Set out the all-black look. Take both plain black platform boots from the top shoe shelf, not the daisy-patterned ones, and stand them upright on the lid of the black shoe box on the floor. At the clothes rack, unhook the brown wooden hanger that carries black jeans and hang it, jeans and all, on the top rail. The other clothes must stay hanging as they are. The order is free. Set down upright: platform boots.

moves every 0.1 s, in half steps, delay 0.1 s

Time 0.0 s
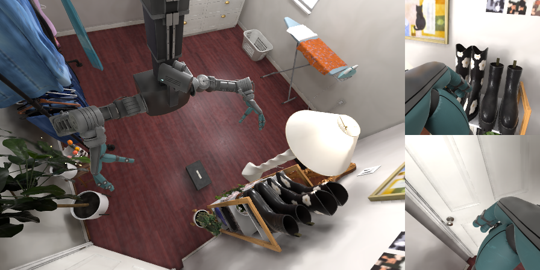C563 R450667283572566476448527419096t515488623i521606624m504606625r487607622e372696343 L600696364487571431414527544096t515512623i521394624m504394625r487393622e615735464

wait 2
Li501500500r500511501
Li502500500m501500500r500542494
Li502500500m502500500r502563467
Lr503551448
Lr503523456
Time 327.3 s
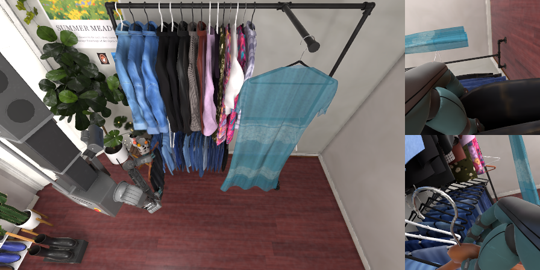C550 R385832477506554584600496496014t514532624i524561625m505560625r490543556e402859379 L390938443525544586403515521001t515466626i522449626m505451625r488453621e287859417

Lt501497497i499491500m499489500r499484502
L500500500500500500500t500514498i500480500m499477501r499473502
Rt505529488 Lt501519499i500477500m500480501r501480500
Lt500518500m500485500r501490499
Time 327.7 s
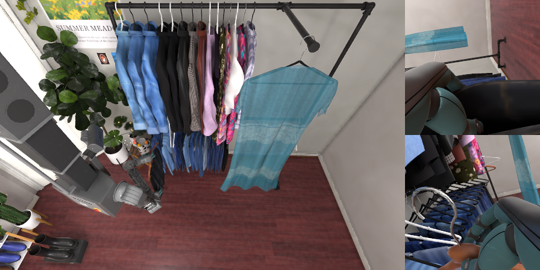C550 R384832477506553585600496496014t514532624i524561625m505560625r490543556e402859379 L390938443525544586403514521010t515465624i521441626m504440625r487438623e287859417

Lt500507500m500493500r500495499
Lm500497500
Li500500499
Li500501500
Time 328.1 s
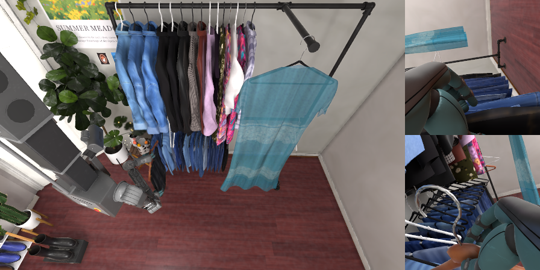C550 R384832477506553585600496496014t514532624i524561625m505560625r490543556e402859378 L390938443525544586403514521042t515482624i521424626m504425625r487425622e287859417

hold
hold
hold
hold
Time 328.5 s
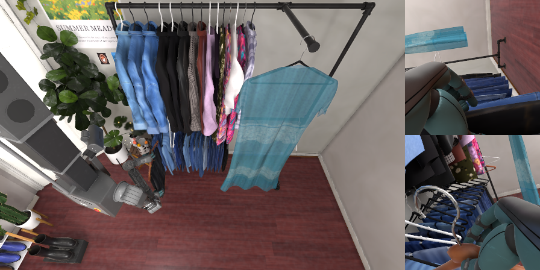C550 R384832477506553585600496496014t514532624i524561625m505560625r490543556e402859378 L390938443525544586403514521042t515482624i521425626m504425625r487424622e287859417

hold
hold
hold
hold
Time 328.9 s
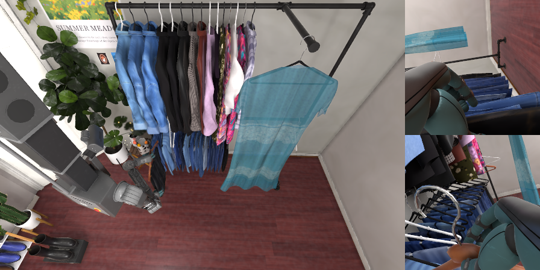C550 R384832477506553585600496496014t514532624i524561625m505560625r490543556e402859378 L390938443525544586403514521042t515482624i521425626m504425625r487424622e287859417

hold
hold
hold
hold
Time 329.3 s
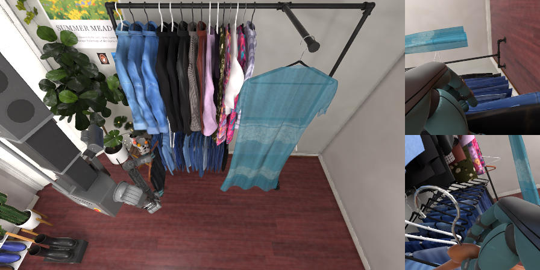C550 R384832477506553585600496496014t514532624i524561625m505560625r490543556e402859378 L390938443525544586403514521042t515482624i521425626m504425625r487424622e287859417

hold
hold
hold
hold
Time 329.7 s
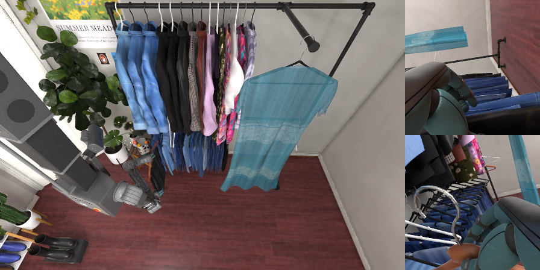C550 R384832477506553585600496496014t514532624i524561625m505560625r490543556e402859378 L390938443525544586403514521042t515482624i521425626m504425625r487424622e287859417

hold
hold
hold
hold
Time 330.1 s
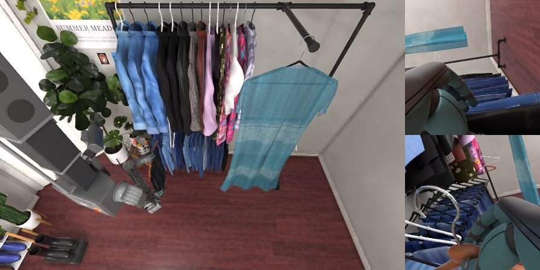C550 R384832477506553585600496496014t514532624i524561625m505560625r490543556e402859378 L390938443525544586403514521042t515482624i521425626m504425625r487424622e287859417

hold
Rt506529488i498487495m500486493
hold
hold
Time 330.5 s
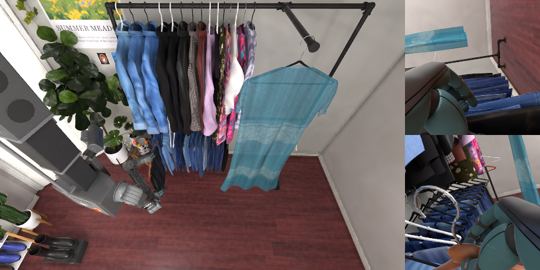C550 R384832477506553585600496496014t514532624i524561625m506560625r490543556e402859378 L390938443525544586403514521042t515482624i521425626m504425625r487424622e287859417

hold
hold
hold
hold
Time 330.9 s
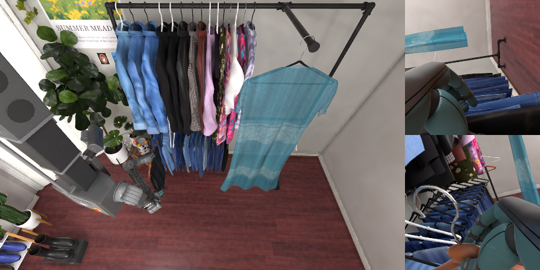C550 R384832477506553585600496496014t515532624i524561625m506560625r490543556e402859378 L390938443525544586403514521042t515482624i521425626m504425625r487424622e287859417

hold
hold
hold
hold
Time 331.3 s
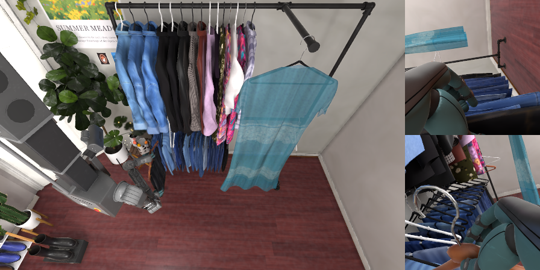C550 R384832477506553585600496496014t515532624i524561625m506560625r490543556e402859378 L390938443525544586403514521042t515482624i521425626m504425625r487424622e287859417

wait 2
L500498487
L497494474
R502496499 L497492457
R500496497 L495494448
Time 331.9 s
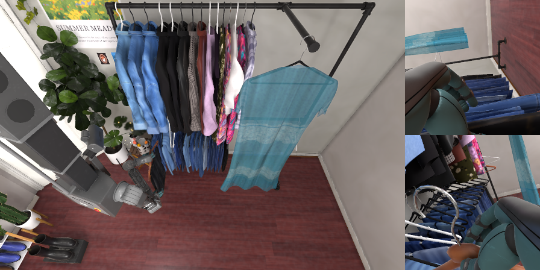C550 R384832477506553585600496496014t515532624i524561625m506560625r490543556e402859378 L390938440525544586403514521042t515482624i521425626m504425625r487424622e286859416

L496492442
R500496497 L492490445
L475490451497502500500e465506492
R502496499 L450490463494504499500e439506507
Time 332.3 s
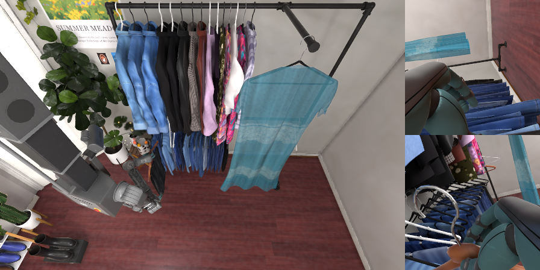C550 R385832477506553585600496496014t515532624i524561625m506560625r490543556e402859378 L388936428525544586403515521042t515482624i521425626m504425625r487424622e284860411

R500496500 L424490484492506499500e409504523
R499496498 L406490503489506499500e393498535
L400490515486508498500
L403490522486510498500t500499500i500501500r500501500
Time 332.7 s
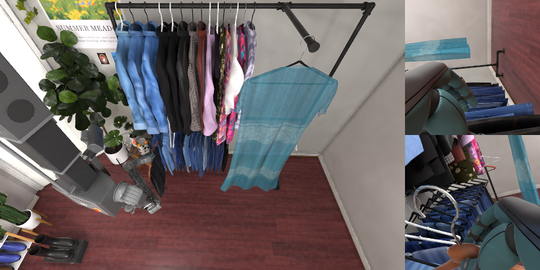C550 R385832477506553585600496496014t515532624i524561625m506560625r490543556e402859378 L371934425529550581404517524042t515482624i521425626m504425625r487424622e266861415

R502496499 L415488544488510497500m500501500
L429486566489508499500i500502500m501500500r500502500
R502494499 L450484585491508502500t500495499i500504499m500501500
R502494499e507498505 L467484594494508502500t500497500i500502500m500503500r500502500
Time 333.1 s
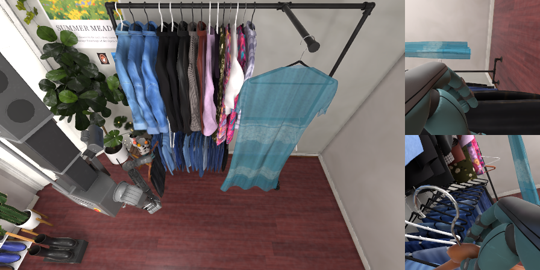C550 R385832476506553585600496496014t515532624i524561625m506560625r490543556e402859378 L354931434535558574406520529040t515481624i521427626m504425625r487426622e246855426

L478484598496508501500t500494499i500504499m500502500
R502496496499502498500 L481484599494506502500t500499500i501500500m500503500r500502500
R501498492 L479484600494506502500t500496500i500503500m500501500e480462556
R499496488 L478486598494506502500t500500501i500500501m500503501r500502500e488460555
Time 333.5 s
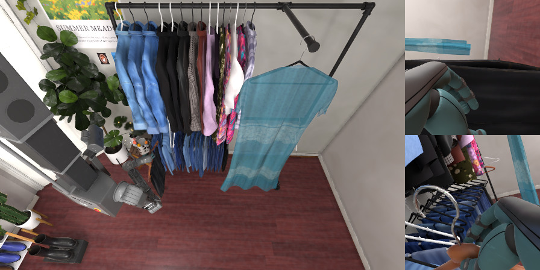C550 R385831476507553584600495495014t515532624i524561625m506560625r490543556e403859378 L349928455538561569408520533032t515476624i521430625m504428625r487428622e239847438

R499496483502500499500 L484486599496506501500t500496500i500503500m500501500
R500496474 L491486599496506501500t499500500i500501500m500503500r500502500
R499498470 L496488595r500502500
R498496471501502502500e489506470 L502488593498502501500t500501500m500501500r500502500
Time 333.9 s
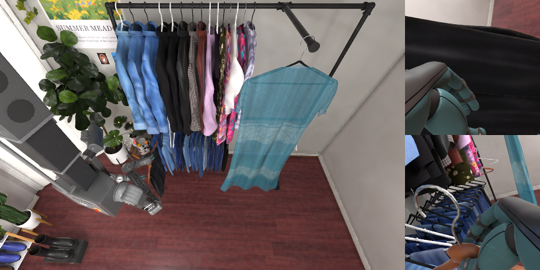C550 R384831472507552585600495495014t515532624i524561625m506560625r490543556e404859376 L346925476540564566409520536028t515474624i521432625m504431625r487430622e237839449

R498496471503502500500e483508465 L506490592t500496499i500503499r500502500
R498496471e484506464 L509490592t500498500i500502500m500502500r500502500
R498498471e486506465 L511490588t500495499i500503499
R498496471e488504466 L512488590t500499501i500501501m500503500r500502500
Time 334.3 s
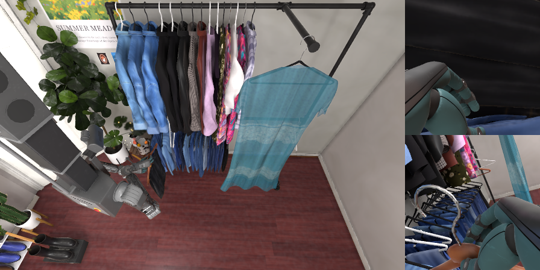C550 R384831466507551585600495494014t515532624i524561625m506560625r490543556e402860369 L347923495540564565409519537024t515472624i521434625m504432625r487432622e242833458

R498496471502500499500e497502470 L510490591t501495499i500503499m500502499
R499496473 L511490588t500500501i500501501m500502500r500502500
R500498477502502499500e496500475 L511492573t500496499i500502499
R499498483e489500476 L508494552t500503501i500498501m500499501
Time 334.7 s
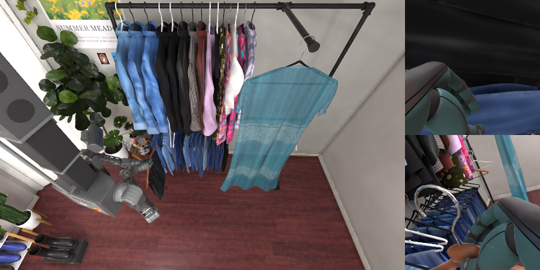C550 R383831460508550586600495494014t515532624i524561625m506560625r490543556e401861362 L349921514540564565409520537019t515469624i521436625m504435625r487434622e252827468

R497498490e489502486 L503498526500500500500t500502500i500499500m500501500
Lm500501500
Lt500501500m500501500
hold
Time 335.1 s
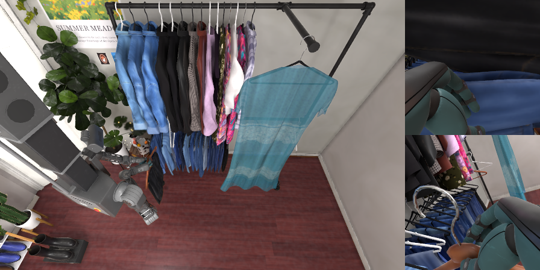C550 R383831458508550586600495493014t515532624i524561625m506560625r490543556e399861359 L350920519541564565409520537021t515471624i521435625m504436625r487435622e257825470

hold
hold
hold
hold
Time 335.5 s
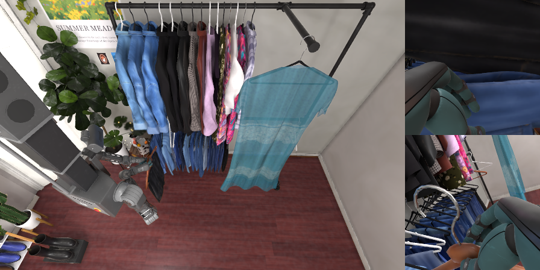C550 R383831459508550586600495493014t515532624i524561625m506560625r490543556e399861359 L350920519541564565409520537021t515471624i521435625m504436625r487435622e257825470

R502496499500500500500
hold
hold
hold
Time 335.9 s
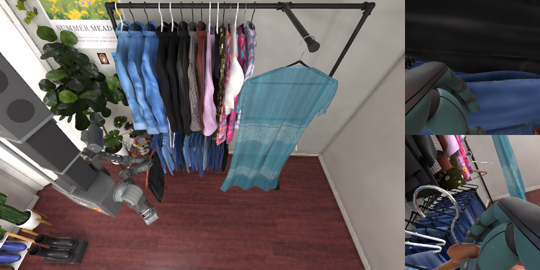C550 R383831458508550586600495493014t515532624i524561625m506560625r490543556e399861359 L350920519541564565409520537021t515471624i521435625m504436625r487435622e257825470

Rt506529488i497486495
hold
hold
hold
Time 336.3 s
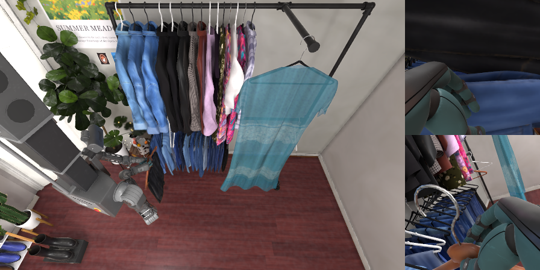C550 R383831458508550586600495493014t516532624i524561625m506560625r490543556e399861359 L350920519541564565409520537021t515471624i521435625m504436625r487435622e257825470

hold
hold
hold
hold
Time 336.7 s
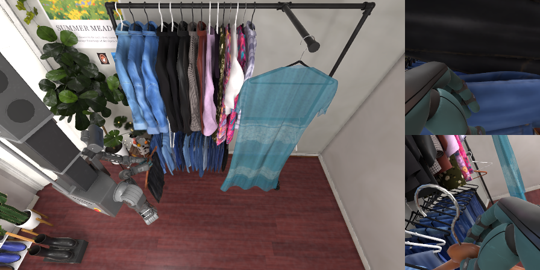C550 R383831458508550586600495493014t516532624i524561625m506560625r490543556e399861359 L350920519541564565409520537021t515471624i521435625m504436625r487435622e257825470

hold
hold
hold
hold
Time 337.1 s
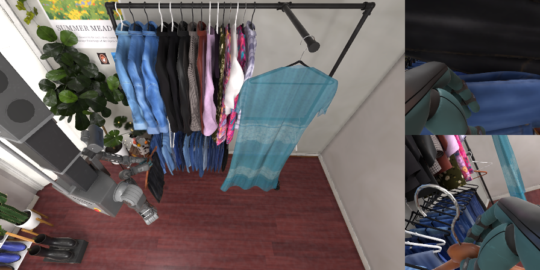C550 R383831458508550586600495493014t516532624i524561625m506560625r490543556e399861359 L350920519541564565409520537021t515471624i521435625m504436625r487435622e257825470

hold
R502498506
R503498510500498500500
R505498516
R509496521503498500500
R509496524503498500500
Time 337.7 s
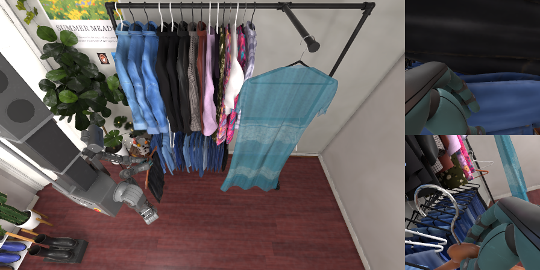C550 R384832461507550586600495494014t516532624i524561625m506560625r490543556e399861360 L350920519541564565409520537021t515471624i521435625m504436625r487435622e257825470

R507498525503496500500
R507498525
R509498524502496499500
R509498524
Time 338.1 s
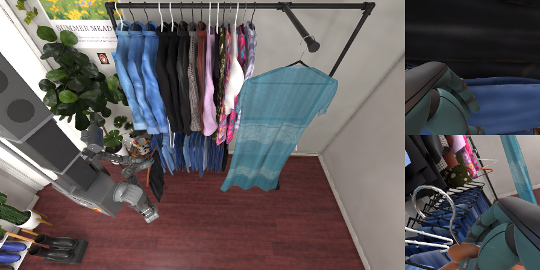C550 R385832466505548587600496496014t516532624i524561625m506559625r490543556e400861362 L350920519541564565409520537021t515471624i521435625m504436625r487435622e257825470

R509498524503498500500e511498517
R507496525503498500500
R509498524503496500500
R509498524
